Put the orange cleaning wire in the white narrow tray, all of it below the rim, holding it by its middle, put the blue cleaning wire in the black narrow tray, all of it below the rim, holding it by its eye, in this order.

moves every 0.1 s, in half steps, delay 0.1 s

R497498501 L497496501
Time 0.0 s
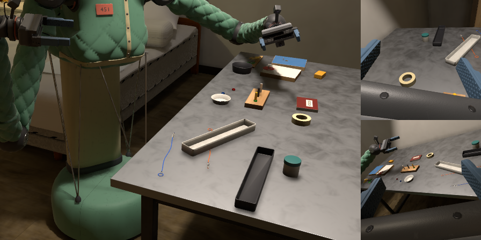C525 R426579549599507513512518402110e354687596 L592600622492507401407534510110e578634795

R511502499502504501500
R535510496503510503500
R561518494506518506500
R578524491510526509500e527510508
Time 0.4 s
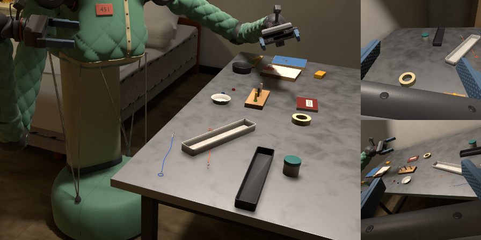C525 R431581549599509509507520402110e355688596 L592600622492507401407534510110e578634795

R583528490511532512500e531510508
R581528490510534514500e532506504
R573526489512536514500
R566522489513536512500
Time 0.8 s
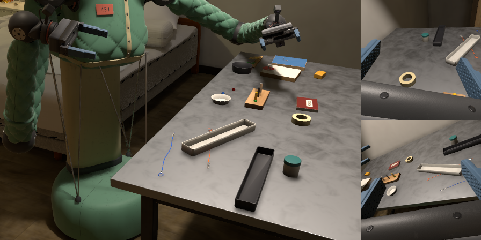C525 R449587547598518488483527405110e361689598 L592600622492507401407534510110e578634795

R564522491511534512500
R562522490513534512500
R557522491513536512500e564498491
R557522491512536514500e571496489
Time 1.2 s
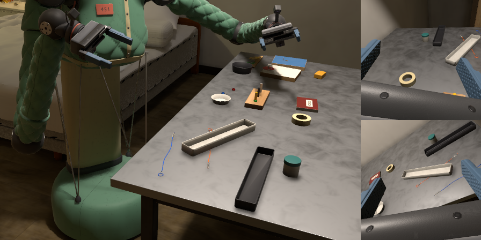C525 R463592544590529466458533416110e369689596 L592600622492507401407534510110e578634795

R553520492512534514500e569492488
R550518493513534512500e569490486
R550518495511534512500e549482471
R550520495510534514500e517466445
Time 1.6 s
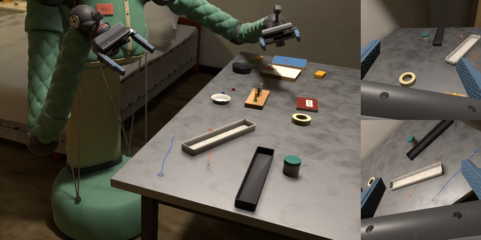C525 R475597542576540449435535432110e383688594 L592600622492507401407534510110e578634795

R546516494510532514500e478440411
R539514496511528512500e440410378
R533514496510524509500e425388365
R533516496510524509500e445374367
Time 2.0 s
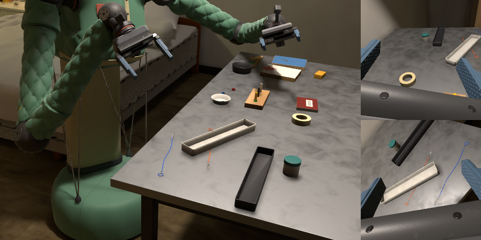C525 R485601541558551436419532451110e380676577 L592600622492507401407534510110e578634795

R539516496512526510500e486378386
R545516497513530512500e525386407
R547518498513530512500e554408435
R545516497513528512500e563428453
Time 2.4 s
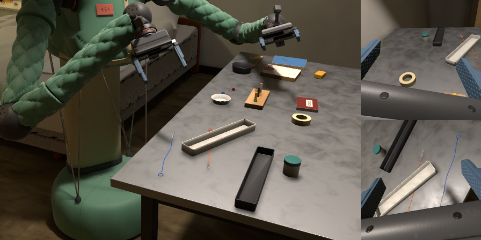C525 R494605540540559430408528472110e375651553 L592600622492507401407534510110e578634795

R534512498512524510500e556446467
R529508501508518507500e546448473
R527508502506516506500e528416457
R529508501508518507500e521374441 L496496501
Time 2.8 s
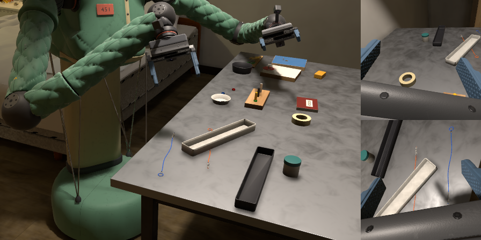C525 R502608540524566429403523489110e386638545 L592600622492507401407534510110e578634795

R530508499508520507500e524356443
R530510499508520507500e531366455
R536512499510522509500e548372467
R546514500512524510500e569372480 L497496503
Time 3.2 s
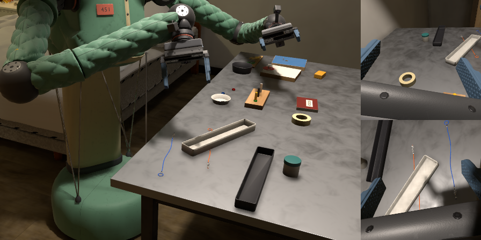C525 R509611539509570430402518505110e391610533 L592600622492507401407534510110e578634795

R556518501513528511500e588376492
R563520501513532511500e599392504
R569520501513532512500e614414519
R569520501512528510500e607442525
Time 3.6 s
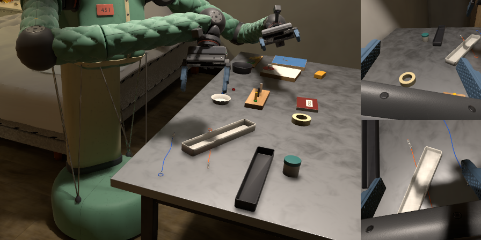C525 R522616539488576436404509528110e407585531 L592600622492507401407534510110e578634796

R565518502510524507500e597458531 L496494501
R552518502508518507500e581468528 Le502500494
R541506503505512504500e566464523
R518508502
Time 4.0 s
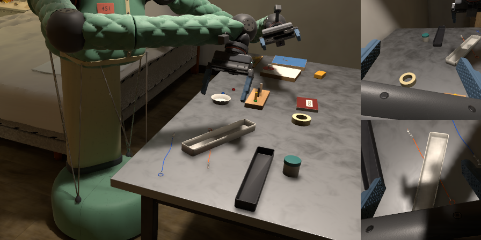C525 R535620539473578444410500543110e425573536 L592600622492507401407534510110e578633796

R504496501
hold
hold
hold
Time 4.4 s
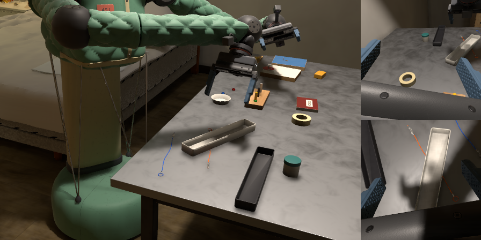C525 R536620539473579445410500544110e429571537 L592600622492507401407534510110e578634796

R497498501
R496496501
hold
hold
hold
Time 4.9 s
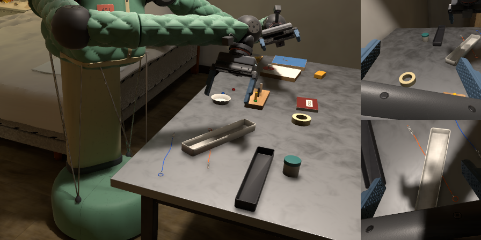C525 R536620539473579445410500544110e428571537 L592600622492507401407534510110e578634796

R497522503500512500482e522490509 Le502502492
R494548505500524500464e535478515 Le502500492
R494558506499532502500e546478521
R493558508497536501474e547480523
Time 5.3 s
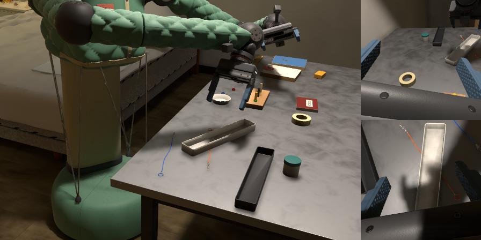C525 R536627539466579448416500554083e431568538 L592600622492507401407534510110e578634796

R493562508498536499500e551486524
R494564506500534500500e548488526
R494562505501522498500e547482525
R494560505e541482523
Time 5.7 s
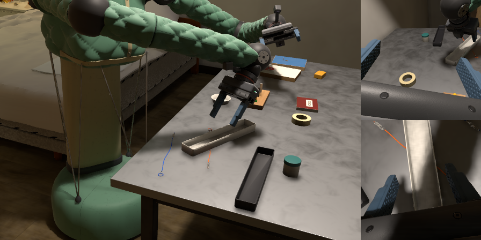C525 R535641541454578457432500573068e439563542 L592600622492507401407534510110e578633796

R497540501500502500500e530494518
R497532501e522518511
R497516501e515522507
R496504501501500498500e511510506
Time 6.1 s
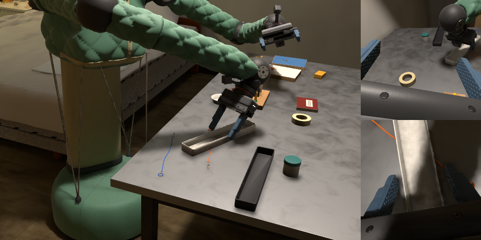C525 R535650541453578458433500574068e443561545 L592600622492507401407534510110e578634796

Re511508506
R497496501500500500472
hold
hold
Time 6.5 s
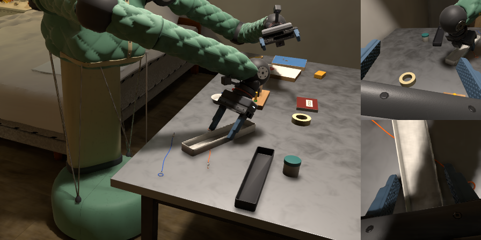C525 R535651541453578458433500574053e443561545 L592600622492507401407534510110e578634796

hold
hold
hold
R500482500
R503468499501496498500
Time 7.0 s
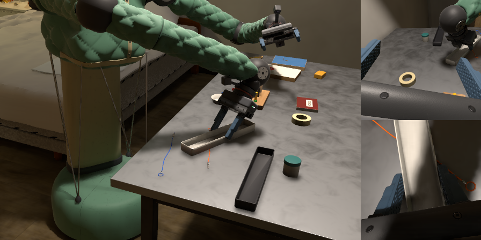C525 R535651541453578458433500574049e444561545 L592600622492507401407534510110e578634796

R511466497501484498500
R518474495500474500500
R525486495500468500500
R525494493500466500500
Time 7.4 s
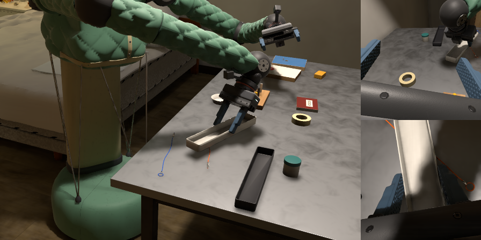C525 R537645540458578454426500567049e443557545 L592600622492507401407534510110e578634796

R525500493498466499500
R525504495498468499500
R522514496501474498500
R516522497501480498500
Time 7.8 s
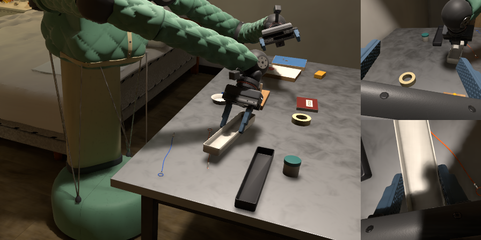C525 R543646539470578445412500547049e444555546 L592600622492507401407534510110e578634796

R507524498
R500516500
R497508501500500500500
hold
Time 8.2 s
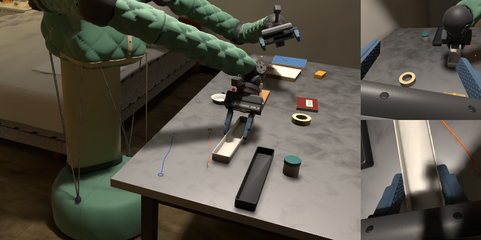C525 R546651538475578442408500539049e445557546 L592600622492507401407534510110e578634796

hold
hold
R497496501500500500513
hold
hold
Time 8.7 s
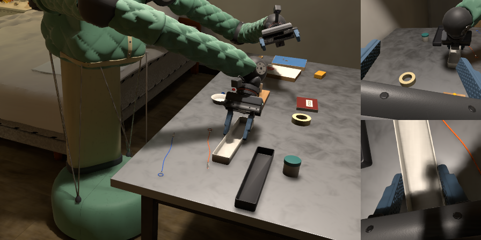C525 R546651539475578442408500539049e445558546 L592600622492507401407534510110e578634796

hold
R496484501
R496462501
R496442499500494500508
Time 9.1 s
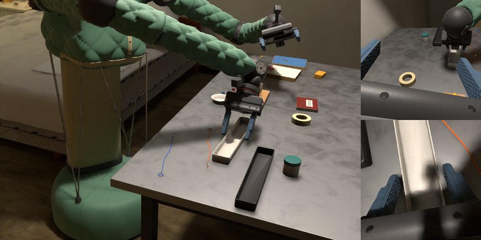C525 R546650539475578442408500539062e445557546 L592600622492507401407534510110e578634796

R493432496500484500500
R488434492500474500507
R481446486500466500500
R480462485500462500507
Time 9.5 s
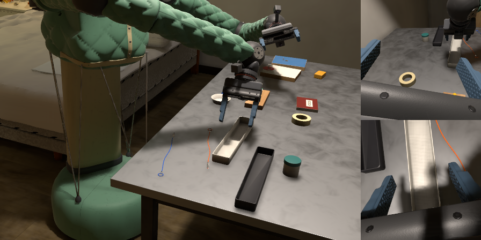C525 R545638538481578440404500529077e439549544 L592600622492507401407534510110e578634796

R478470485500464500500e453474483
R478474485502464501505e453480483
R478474485503462499500e449480484
R477476486501464498506e447488483
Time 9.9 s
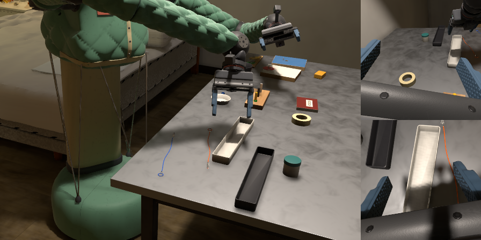C525 R541631534498578438400499503089e427541540 L592600622492507401407534510110e578634796

R477476486500464500500e447492483
R477474486500464500507e444490484
R477476486500462500500e442490486
R476474488502462501507
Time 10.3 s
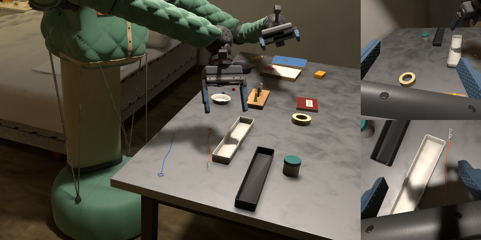C525 R536627531515578439403500476102e413537537 L592600622492507401407534510110e578634796

R473470485502464501500
R471470485501468498500
R469470484501470498500
R475476488500478500500
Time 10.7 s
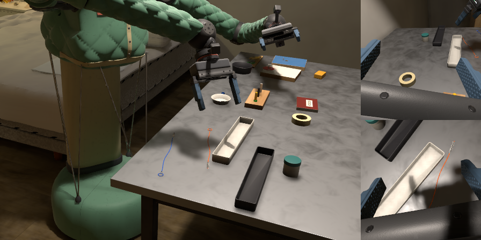C525 R531622528530579446413500451109e398535534 L592600622492507401407534510110e578634796

hold
hold
hold
R496520501510508503460e521514498
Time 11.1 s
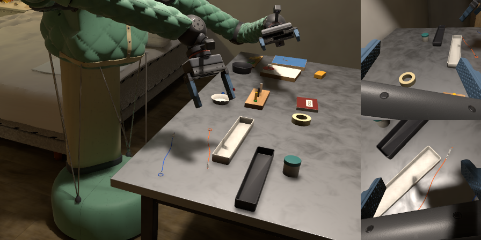C525 R529619527535579449418499443109e392534533 L592600622492507401407534510110e578634796

R491542501521516507460e528524496
R491550501527522508460e533532496
R492544504527522508460e533536496
R494542506529522509460e533538496
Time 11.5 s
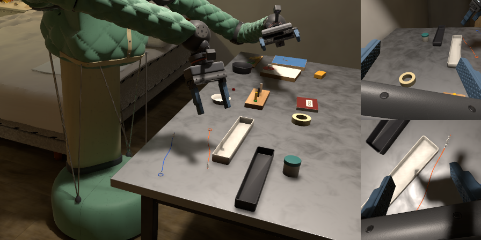C525 R528626527527586456413502451070e394537533 L592600622492507401407534510110e578634796

R494536506527524508460
R494536506527524508472
R492536506529522509500
R492538506529522509500
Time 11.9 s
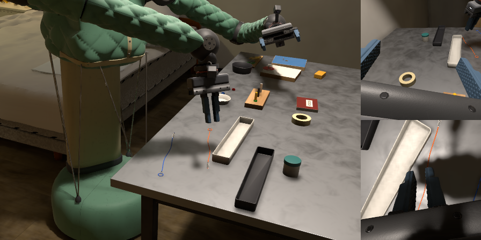C525 R527635528515594470405505468014e399543532 L592600622492507401407534510110e578634796

R494538506529524509500
R496540507526522510500
R494544506526522510500
R494546505521518507500
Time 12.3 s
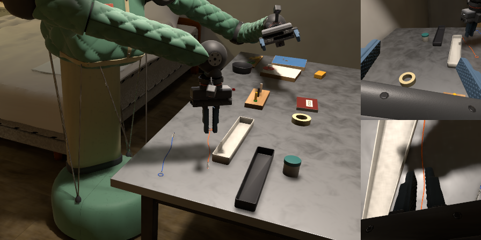C525 R526644529504599489401502485014e402552531 L592600622492507401407534510110e578634796

R495546503513512504500
R497538503e520528502
R497528501502502501500
R497512501
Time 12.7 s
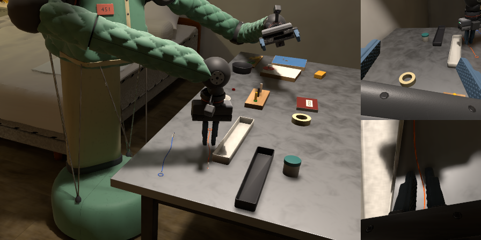C525 R526654530500600500400500494014e405559530 L592600622492507401407534510110e578634796

hold
hold
R497500501500500500493
hold
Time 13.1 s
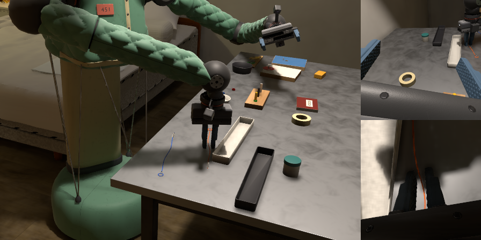C525 R526655530500600500400500495014e405560530 L592600622492507401407534510110e578634796

hold
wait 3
R496500501500498500497
hold
R497500501500500500500
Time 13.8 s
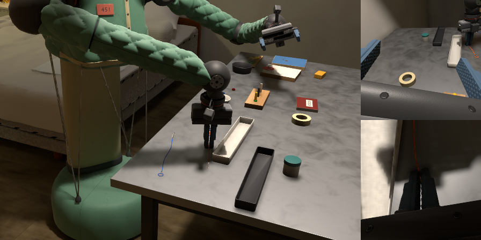C525 R526655530500600500400500494002e405560530 L592600622492507401407534510110e578634796

hold
R497488501
R497466501
R501438503500504500500
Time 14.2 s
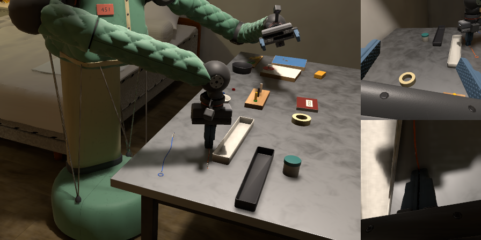C525 R526655530500600500400500494001e405560530 L592600622492507401407534510110e578634796

R510416507500512500500
R528418517500522500500
R554444530500530500500
R566478536500532500500e577492522
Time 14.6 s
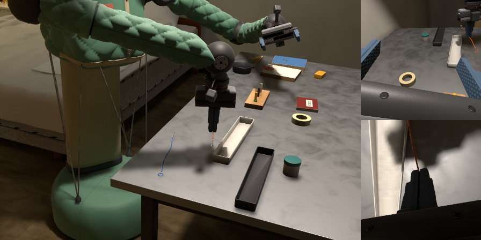C525 R529640531500600500400500503001e406553531 L591600622492507401407534510110e578634796

R563492533500528500500
R550496526500520500500
R536498520500512500500
R521496513499506497500
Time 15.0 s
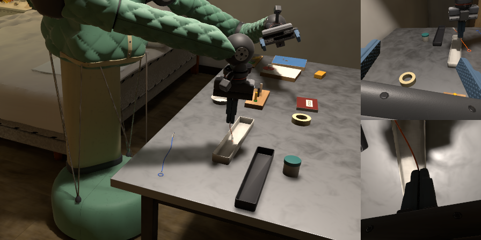C525 R542638538499600500403499523001e419551535 L592600622492507401407534510110e578634796

hold
L496496501
R497496501500500500500
hold
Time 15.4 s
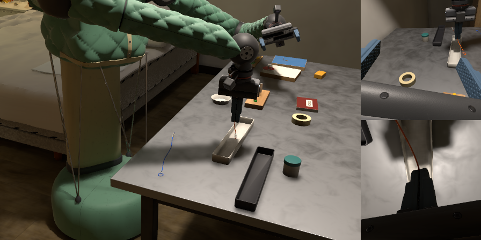C525 R545638539500600500403500525001e422551536 L591600622492507401407534510110e578634796

R497498501
L497496501
hold
hold
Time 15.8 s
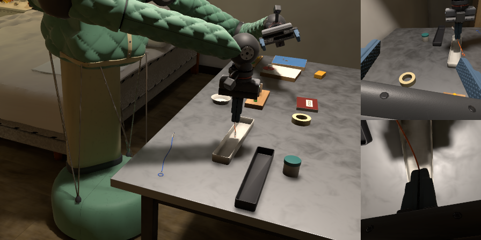C525 R545638540500600500403500525001e422551536 L592600622492507401407534510110e578634796

hold
hold
hold
hold
